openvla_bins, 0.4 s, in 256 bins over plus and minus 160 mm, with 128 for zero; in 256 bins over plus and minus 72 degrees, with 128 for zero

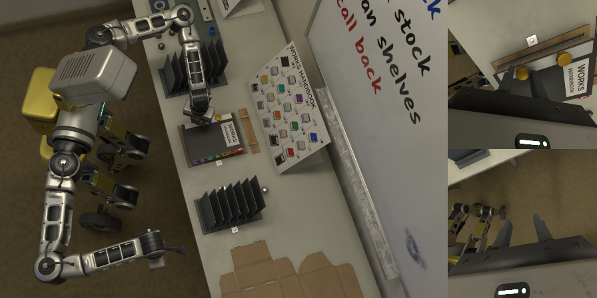R -214 339 1642, -6 34 94, 19 93 -33, 44. L -98 -107 2001, -6 35 94, 95 31 -5, 32. Base. Camera 1916, 6 -34 -94

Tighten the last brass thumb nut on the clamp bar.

128 128 128 128 128 128 103 128 128 128 123 154 199 0 128 128 128
